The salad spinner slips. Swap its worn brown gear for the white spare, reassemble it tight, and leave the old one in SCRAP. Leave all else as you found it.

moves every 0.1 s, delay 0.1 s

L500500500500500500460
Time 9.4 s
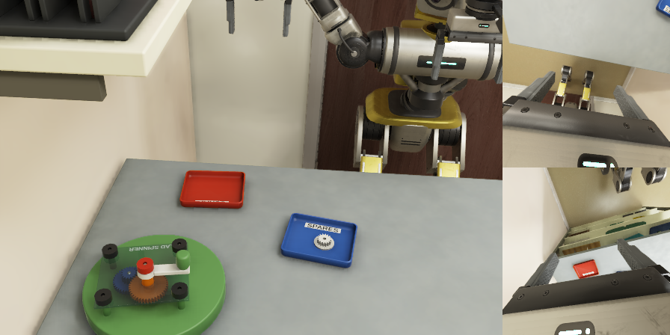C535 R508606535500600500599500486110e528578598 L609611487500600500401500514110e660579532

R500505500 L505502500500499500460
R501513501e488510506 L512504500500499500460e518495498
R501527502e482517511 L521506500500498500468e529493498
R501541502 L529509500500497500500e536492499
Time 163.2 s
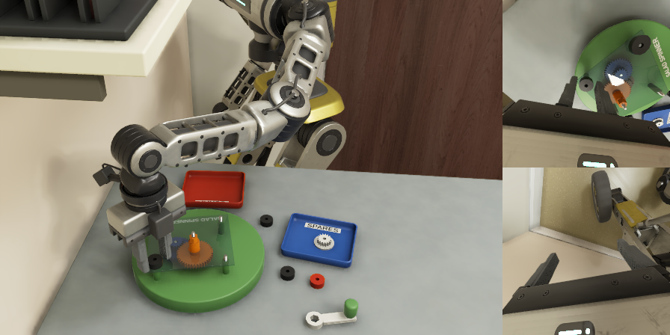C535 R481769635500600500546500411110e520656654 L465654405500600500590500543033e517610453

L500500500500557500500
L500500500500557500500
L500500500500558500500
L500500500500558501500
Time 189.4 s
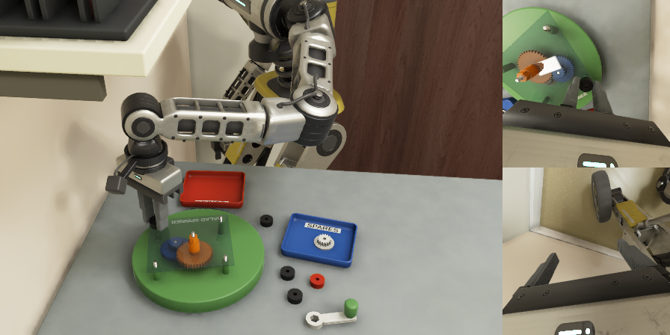C535 R481769635500600500546500411110e520656654 L461655429500600500421500561024e529611451

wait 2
L500502500500499500500
L500502500500492500500
L500502500500482500500
L500502500500468500500
L500501500500456500500
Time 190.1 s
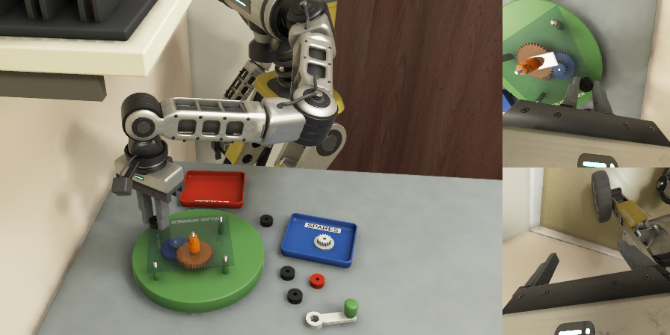C535 R481769635500600500546500411110e520656654 L461655429500600500408500539024e529612451

L500501500500448500500
L500500500500444500500
L500500500500443500500
L499500500500443500500
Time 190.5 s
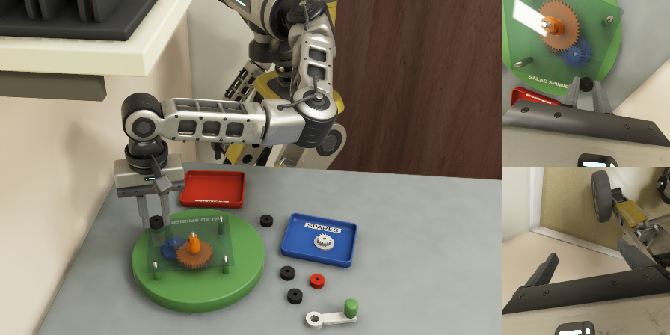C535 R481769635500600500546500411110e520656654 L462655429500600500414500449024e529613451

L499500500500443500500
L499500500500444500500
L499500500500444500500
L499500500500444500500
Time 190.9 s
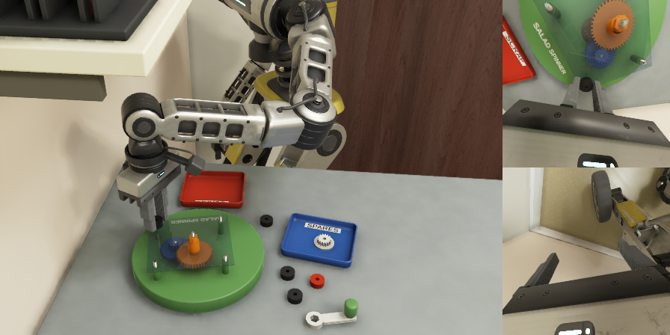C535 R481769635500600500546500411110e520656654 L462655429500600500471500404024e528614452

L499500500500443500500
L500500500500443500500
L500500499500444500500
L500500499500444500500
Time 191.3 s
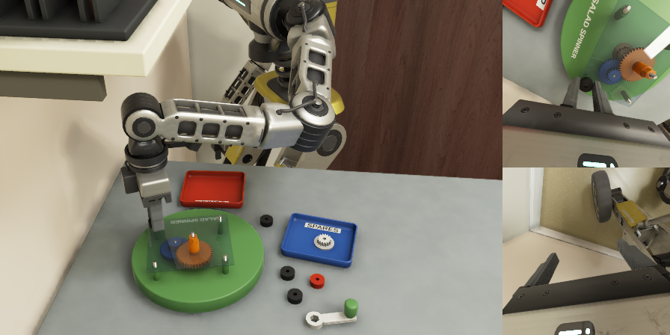C535 R481769635500600500546500411110e520656654 L461655430500600500562500421024e528615452

L500500499500443500500
L500500500500443500500
L500500499500444500500
L500500499500444500500
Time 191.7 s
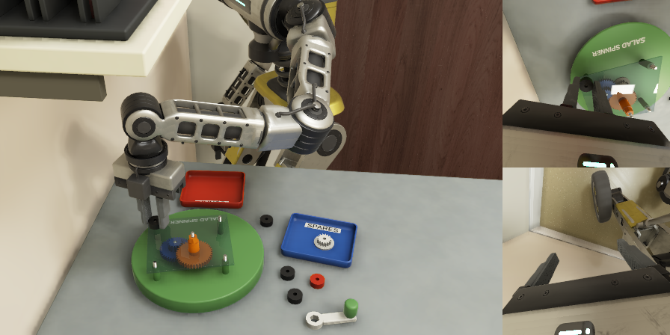C535 R481769635500600500546500411110e520656654 L461655430500600500600500495024e527617453

L501499499500443500500
L501499499500443499500e500501501
L501499500500444499500
L501499500500444500500
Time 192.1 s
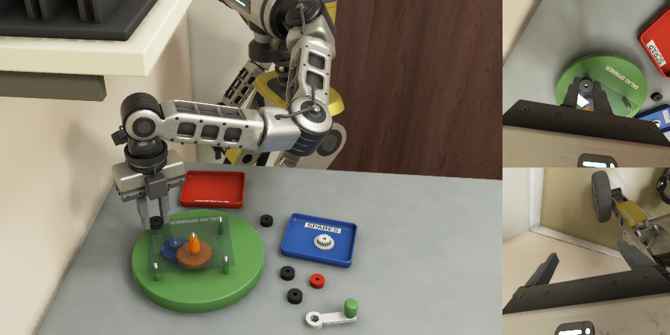C535 R481769635500600500546500411110e520656654 L461655429500600500576500564024e527618453

L500499500500444500500
L500500500500445500500
L500499500500462500500
L500499500500485500500
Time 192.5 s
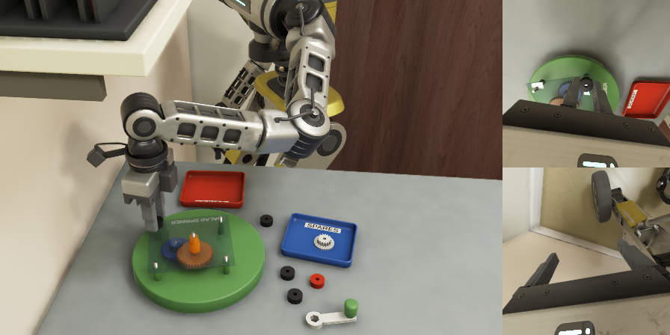C535 R481769635500600500546500411110e520656654 L461655429500600500513500599024e526620454

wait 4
L500499501
hold
hold
L500499500500500500510
L500499500500500500509
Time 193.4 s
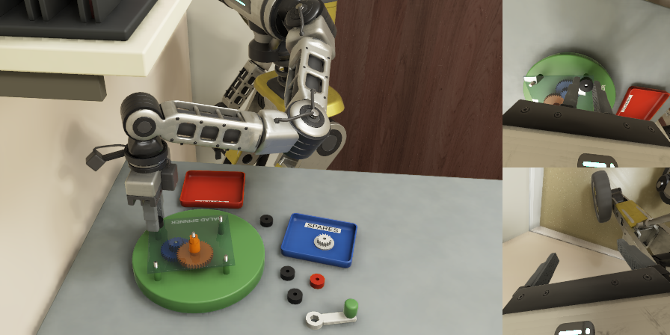C535 R481769635500600500546500411110e520656654 L461654429500600500511500599034e526620454

L500499500500502500500
L500500500500520500500
L500500500500542500500
L500500500500554500500
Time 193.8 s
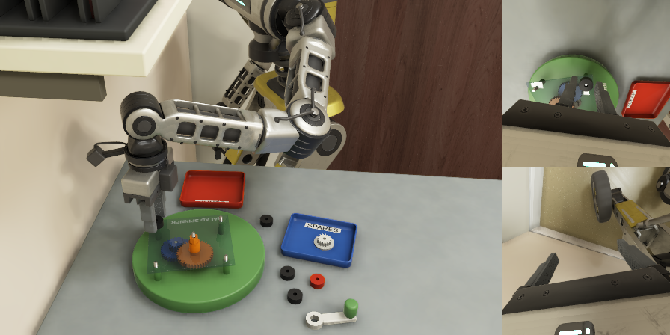C535 R481769635500600500546500411110e520656654 L461654429500600500541500591033e527619453

L501500500500557500500
L500500500500557500500
L500500500500558500500
L500500500500558500500
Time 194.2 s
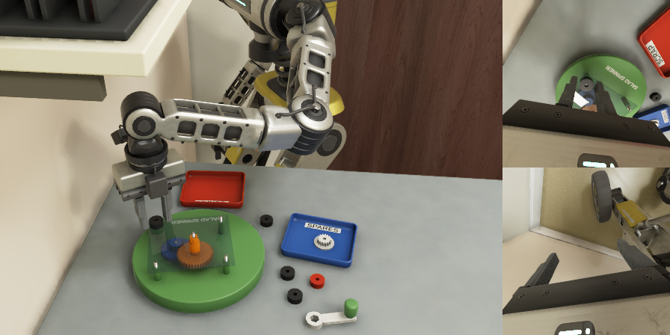C535 R481769635500600500546500411110e520656654 L461654429500600500599500516033e527617452

L500500500500557500500
L500500500500557500500
L500500500500558500500
L500500500500558500500
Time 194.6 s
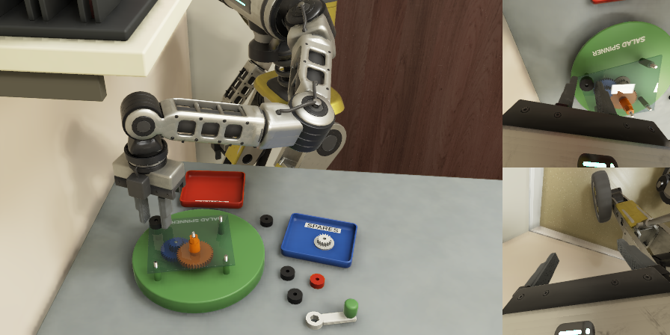C535 R481769635500600500546500411110e520656654 L461654429500600500576500435033e528615452

L500500500500557500500
L500500500500557500500
L500500500500558500500
L500499500500558500500
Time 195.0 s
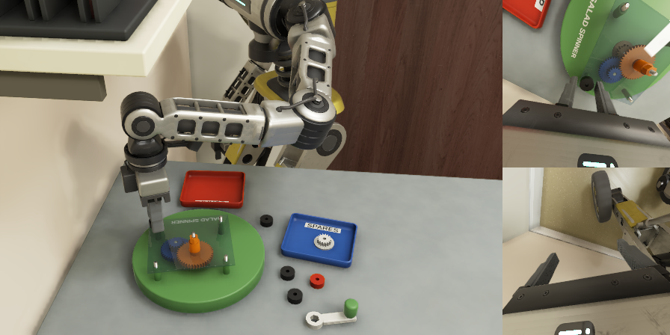C535 R481769635500600500546500411110e520656654 L461654429500600500510500401033e528613452

L500500500500557500500
L500500500500557500500
L500500500500558500500
L500500500500558500500
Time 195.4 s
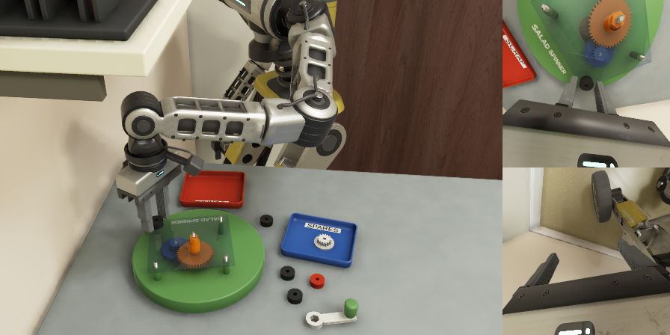C535 R481769635500600500546500411110e520656654 L461654429500600500430500428033e529612451

L500500500501558500500
L500500500501557500500
L500500500500557500500
L500500500499558500500
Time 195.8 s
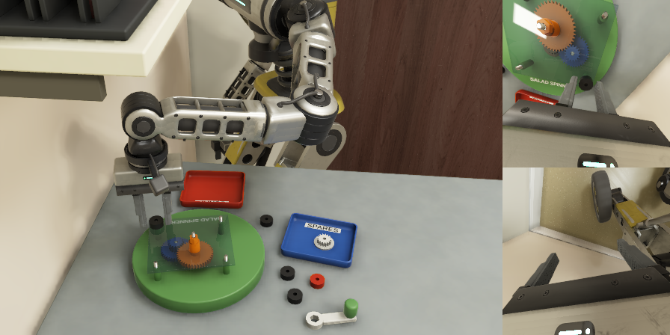C535 R481769635500600500546500411110e520656654 L461654429500600500400500507033e529611451

L500500500500556500500
L500500500500538500500
L500500500500515500500
hold
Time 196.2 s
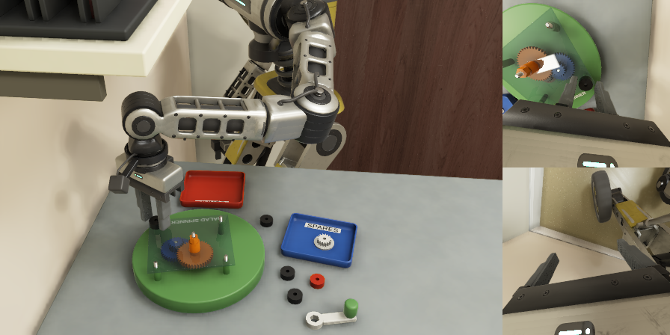C535 R481769635500600500546500411110e520656654 L461654430500600500419500559033e529610451

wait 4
L500501500
hold
hold
hold
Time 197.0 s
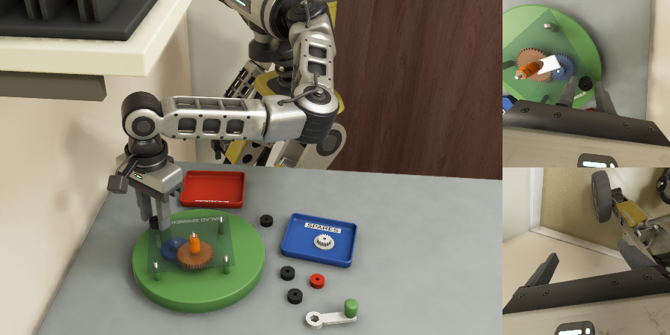C535 R481769635500600500546500411110e520656654 L461654430500600500419500559033e529610451

L500500500500500500467
hold
hold
hold
L500500500500491500500
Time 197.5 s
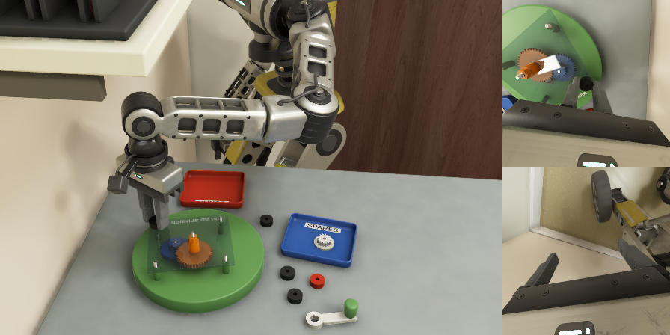C535 R481769635500600500546500411110e520656654 L461654429500600500419500559024e529610451

L500500500500469500500
L500500500500450500500
L500500500500444500500
L500500500500443500500
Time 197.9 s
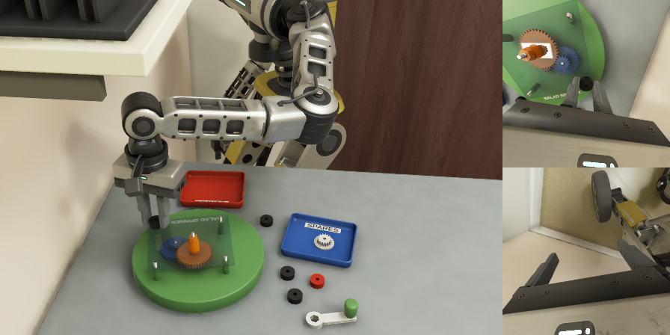C535 R481769635500600500546500411110e520656654 L461654429500600500401500510024e529611451

L500500500500442500500
L500500500500442500500
L500500500500442500500
L500500500500442500500
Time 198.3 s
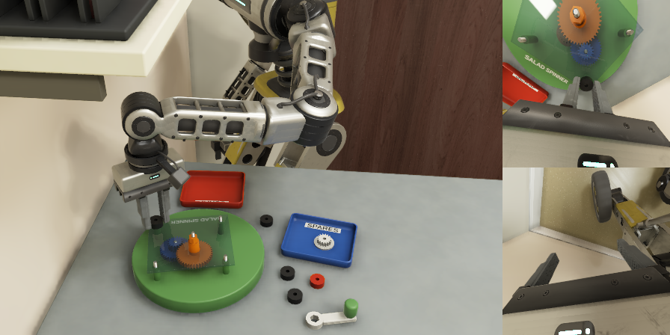C535 R481769635500600500546500411110e520656654 L461654429500600500428500430024e529612451

L500500500500443500500
L500500500500443500500
L500500500500442500500
L500500500500442500500
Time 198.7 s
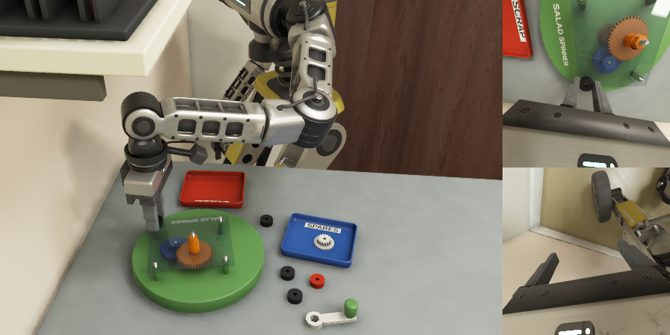C535 R481769635500600500546500411110e520656654 L461654429500600500507500400024e529613452

L500500500500443500500
L500500500500443500500
L500500500500442500500
L500500500500442500500
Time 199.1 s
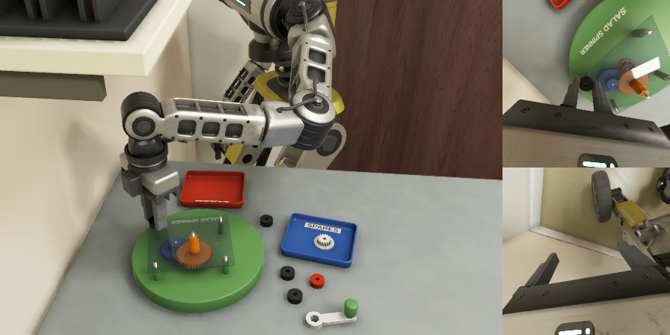C535 R481769635500600500546500411110e520656654 L461654429500600500581500441024e528615452

L500500500500442500500
L500500500500442500500
L500500500500443500500
L500500500500443500500
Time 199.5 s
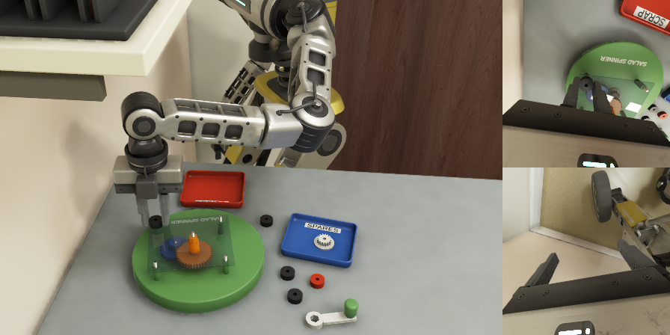C535 R481769635500600500546500411110e520656654 L461654429500600500594500535024e528616452

L500500500500442500500
L500500500500442500500
L500500500500442500500e496509503
L500500500500451500500
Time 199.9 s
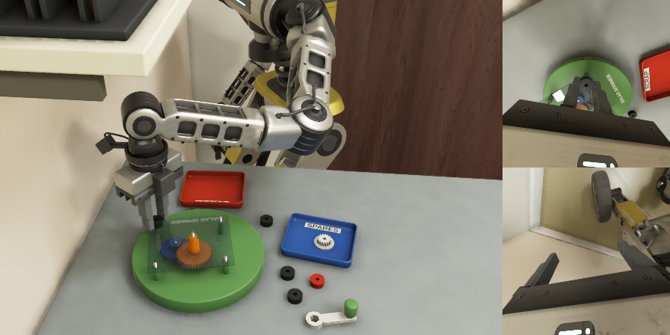C535 R481769635500600500546500411110e520656654 L461654429500600500543500590024e527619453

L500500500500474500500
hold
hold
L500500500500500500510
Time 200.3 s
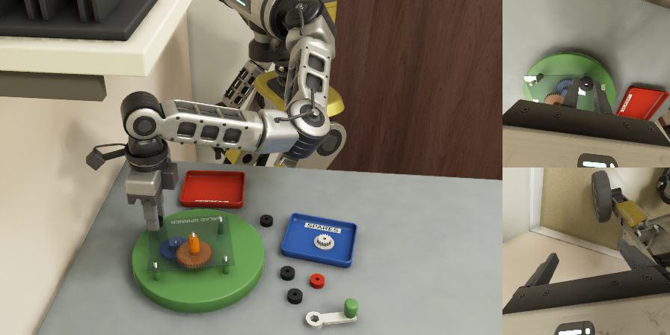C535 R481769635500600500546500411110e520656654 L461654429500600500511500599024e526620453

L500500500500500500509
L500500500500502500500
L500500500500520500500
L500500500500542500500
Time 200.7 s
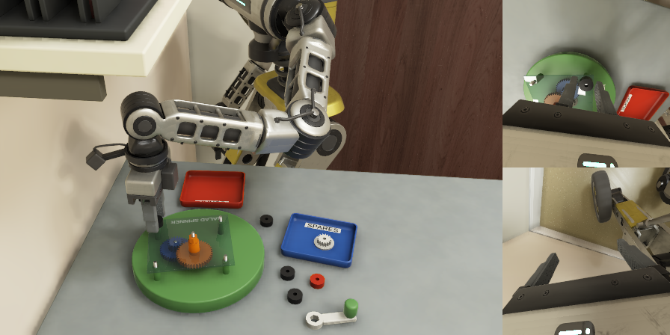C535 R481769635500600500546500411110e520656654 L461654429500600500516500599033e526619453

L500500500500554500500
L500500500500557500500
L500500500500558500500
L500500500500558500500
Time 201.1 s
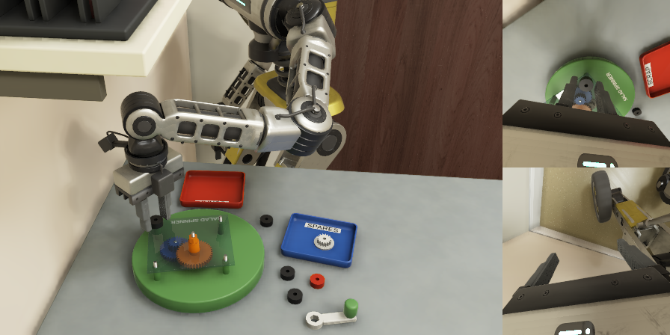C535 R481769635500600500546500411110e520656654 L461654429500600500582500557033e527617453

L500500500500557500500
L500500500500557500500
L500500500500558500500
L500500500500558500500
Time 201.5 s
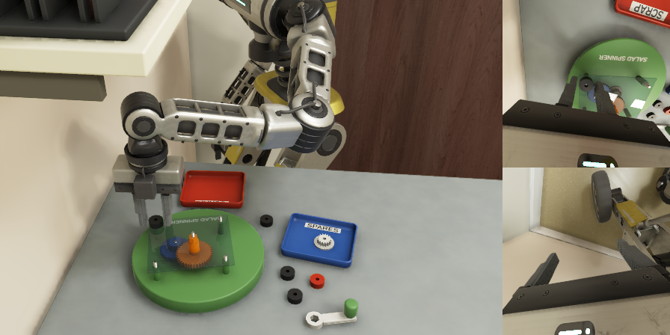C535 R481769635500600500546500411110e520656654 L461654430500600500596500474033e528615452

L500500500500558500500
L500500500500557500500
L500500500500557500500
L500500500500558500500
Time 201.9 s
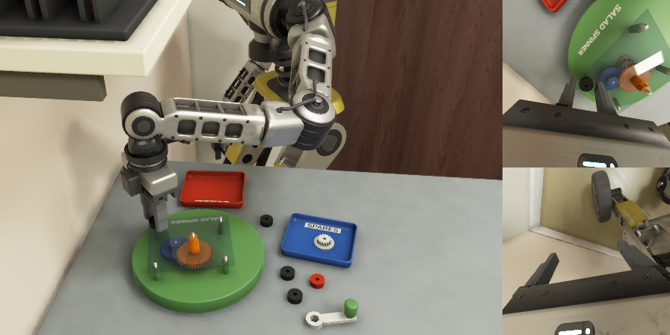C535 R481769635500600500546500411110e520656654 L461654430500600500542500409033e528613452

L500499500500558500500
L500500500500557500500
L500500500500557500500
L500500500500558500500
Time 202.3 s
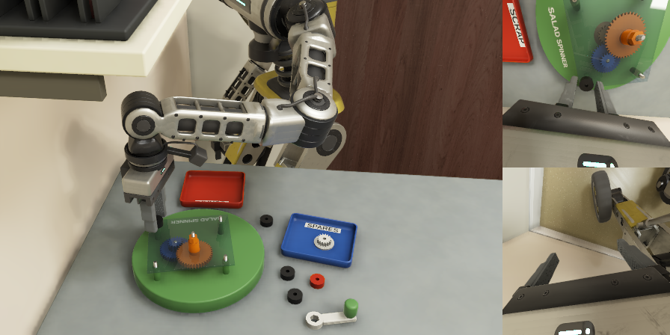C535 R481769635500600500546500411110e520656654 L461654430500600500448500415033e529612451

L500500500500558500500
L500500500501557500500
L500500500501557499500
L500500500500558500500
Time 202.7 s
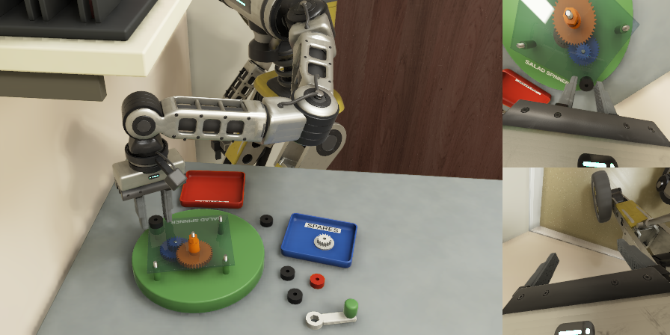C535 R481769635500600500546500411110e520656654 L461654429500600500403500474033e529611451

L500500500500558500500
L500500499500556500500
L499500500500538500500
L500500500500515500500
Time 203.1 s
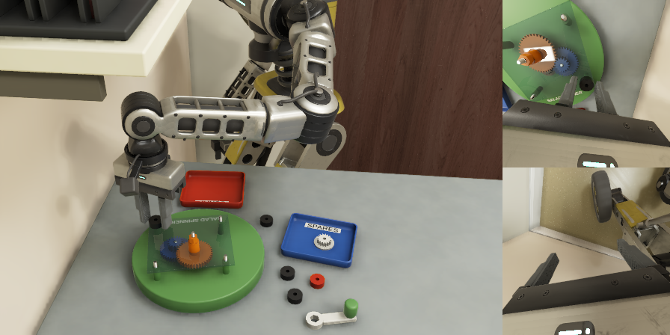C535 R481769635500600500546500411110e520656654 L461654429500600500416500554033e529610451

hold
hold
L500500500500499500467
hold
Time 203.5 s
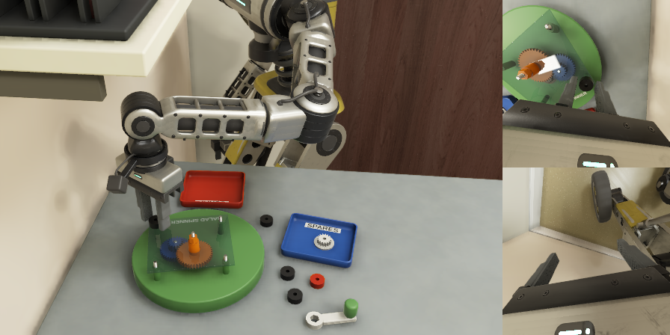C535 R481769635500600500546500411110e520656654 L461654429500600500419500559033e529610451

L500500500500500500500
hold
L500500500500499500500
L500500500500481500500
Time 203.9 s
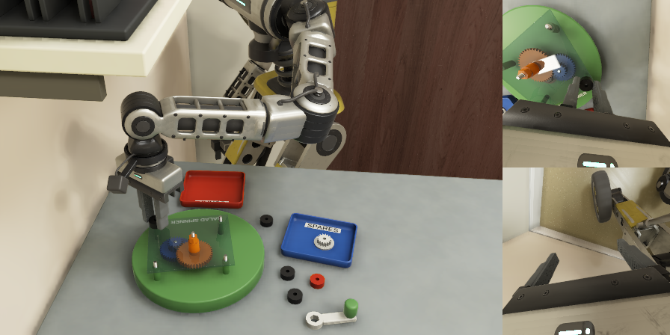C535 R481769635500600500546500411110e520656654 L461654429500600500419500559024e529610451

L500500500500457500500
L500500500500445500500
L500500500500443500500
L500500500500443500500
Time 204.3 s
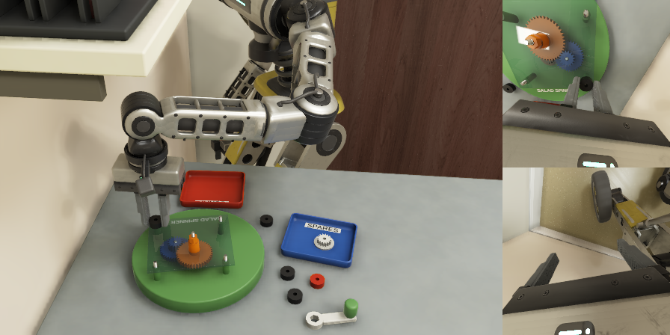C535 R481769635500600500546500411110e520656654 L461654429500600500401500488024e529611451

L500500500500442500500
L500500500500442500500
L500500500500443500500
L500500500500443500500
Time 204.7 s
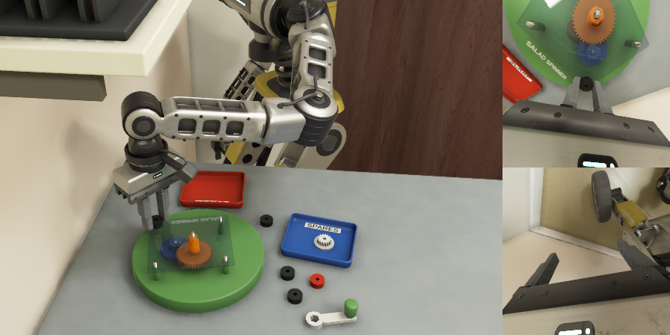C535 R481769635500600500546500411110e520656654 L461654429500600500445500417024e529612451

L500500500500442500500
L500500500500442500500
L500500500500442500500
L500500500500442500500
